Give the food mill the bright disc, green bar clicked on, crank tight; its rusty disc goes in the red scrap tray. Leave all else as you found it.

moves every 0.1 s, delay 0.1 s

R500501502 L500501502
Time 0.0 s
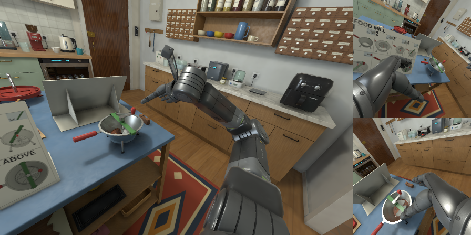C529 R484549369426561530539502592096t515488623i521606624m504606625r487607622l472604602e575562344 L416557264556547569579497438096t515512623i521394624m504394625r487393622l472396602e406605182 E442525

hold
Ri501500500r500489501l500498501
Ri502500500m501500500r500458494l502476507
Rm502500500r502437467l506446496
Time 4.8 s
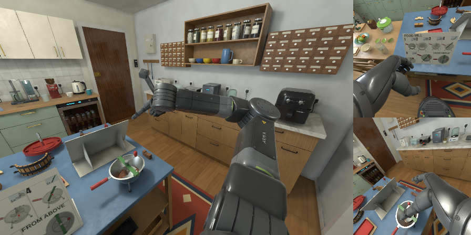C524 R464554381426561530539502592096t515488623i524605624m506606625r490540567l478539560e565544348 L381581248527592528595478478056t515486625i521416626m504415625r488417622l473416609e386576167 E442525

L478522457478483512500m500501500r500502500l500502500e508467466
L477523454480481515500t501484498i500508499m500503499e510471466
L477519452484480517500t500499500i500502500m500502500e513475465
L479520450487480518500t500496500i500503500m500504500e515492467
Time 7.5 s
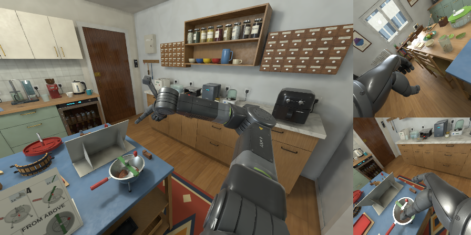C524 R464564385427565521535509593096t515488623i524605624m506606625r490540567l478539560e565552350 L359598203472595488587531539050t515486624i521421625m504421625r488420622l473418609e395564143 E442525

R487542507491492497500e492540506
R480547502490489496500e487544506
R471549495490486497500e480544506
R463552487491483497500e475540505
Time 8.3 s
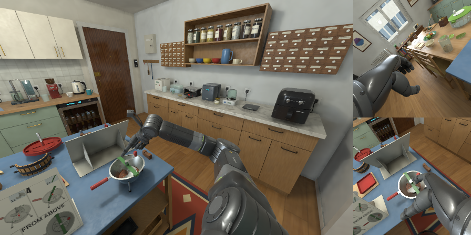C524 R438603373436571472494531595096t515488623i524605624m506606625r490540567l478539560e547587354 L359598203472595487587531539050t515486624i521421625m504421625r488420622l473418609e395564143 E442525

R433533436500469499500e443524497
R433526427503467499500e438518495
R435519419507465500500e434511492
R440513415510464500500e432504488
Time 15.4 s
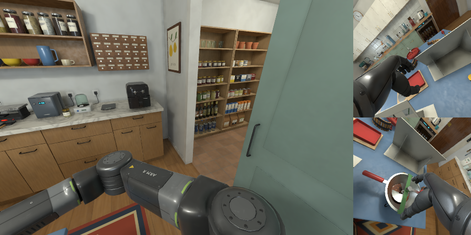C524 R378623257500600500403500476096t515488623i524605624m506606625r490540567l478539560e454577321 L357598203472595487587531539050t515486624i521421625m504421625r488420622l473418609e397536145 E442525

B504502488
hold
hold
hold
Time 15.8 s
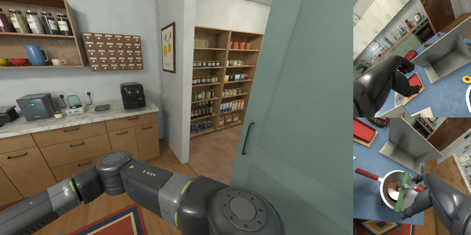C524 R378623257500600500403500476096t515488623i524605624m506606625r490540567l478539560e455577321 L357598202472595487587531539050t515486624i521421625m504421625r488420622l473418609e396536146 E442525

hold
hold
E503501
E517503
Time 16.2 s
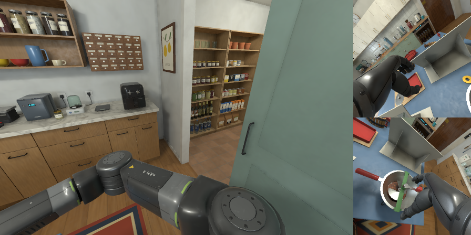C524 R377623258500600500403500476096t515488623i524605624m506606625r490540567l478539560e454577322 L357598203472595488587531539050t515486624i521421625m504421625r488420622l473418609e395536146 E442525

E541507
E570512
E598518
E622523
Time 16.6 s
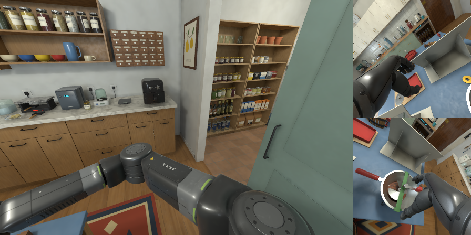C526 R386622281500600500400500495096t515488623i524605624m506606625r490540567l478539560e474576329 L355597231470595493593531521050t515486624i521421625m504421625r488420622l473418609e382535168 E453527

E642526
R500501502 E658529
E668530
E671531
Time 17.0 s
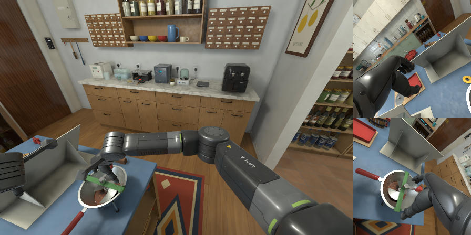C533 R438620337500600501416500554096t515488623i524605624m506606625r490540567l478539560e538574326 L384595314472595512588531464050t515486624i521421625m504421625r488420622l473418609e370533247 E488533

E665530
E654528
E637525
E615521
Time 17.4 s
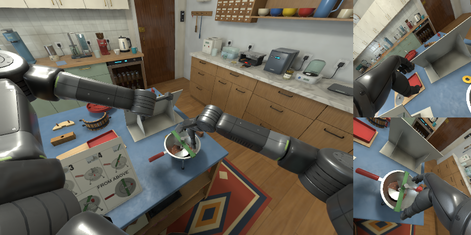C540 R525617352500600500471500596096t515488623i524605624m506606625r490540567l478539560e593571278 L469592369486595527544531415050t515486624i521421625m504421625r488420622l473418609e414530328 E529541

E589516
E558511
L502501500
hold
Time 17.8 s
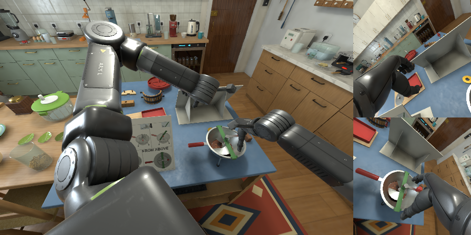C544 R568615335501600500508500600096t515488623i524605624m506606625r490540567l478539560e605569242 L523590371497595531510531405050t515486624i521421625m504421625r488420622l473418609e457528353 E550544

hold
hold
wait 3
Rt500505501i500491501m500494500 L503515500t500499500i500501500r500503500l500503500e495514503
Rt500511501i500486501m500489500 L504531501t501491500i500504500m500502500e498526507
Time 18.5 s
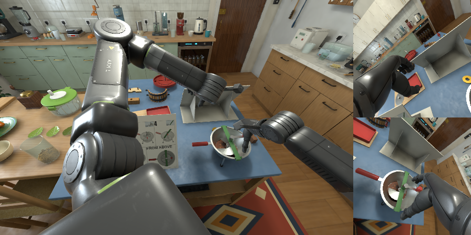C544 R571615333501600500510500599096t515488623i524605624m506606625r490540567l478539560e605569239 L526590371498595531507531405050t515486624i521421625m504421625r488420622l473418609e460528354 E552545

Rt500511501i500487500m500488500 L505544502t500498500i500502500r500502500e503531508
R503501502t500512500i500489500m500488500 L506548502t500493500i500504500m500502500r500501500e503532508
R507502505t500512500i500488500m500488500 L506552501t500502500i500501500
R511503510t500512500i500488500m500488500 L506551499t500502500i500499500m500501500e508527505
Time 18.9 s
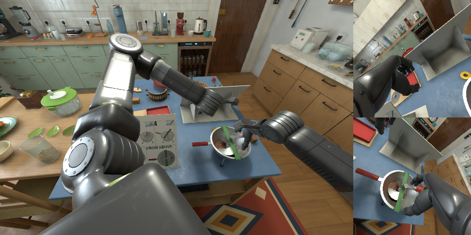C544 R571615333501600500510500599074t515501624i524589625m506592625r490540567l478539560e605569239 L528606371497595531507531405042t515481624i521424625m504423625r488423622l473421609e464540358 E552545

R516505515t500512500i500494500m500488500e498499502 L507550491i500499500e514529504
R518505518t500510500i500495500m500495500 L509544481500499500500
R515507521t500503500m500495500 L510532469
R509510523t500503500 L511519460
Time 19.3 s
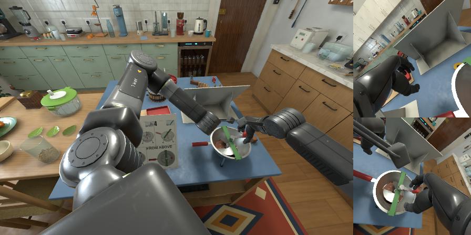C544 R577616339500600500510500599047t515516624i524577625m506578625r490540567l478539560e603569242 L530626367497595531508531405044t515482624i521424625m504424625r488423622l473421609e474551359 E552545

R501512520t500505499i500497499m500496499r500500499l501500499 L511510458
R494511516500499500500t500501500i500499500m500499500l501500500 L509505464e527508496
R491510512 L507502473
R491509509 L506502480
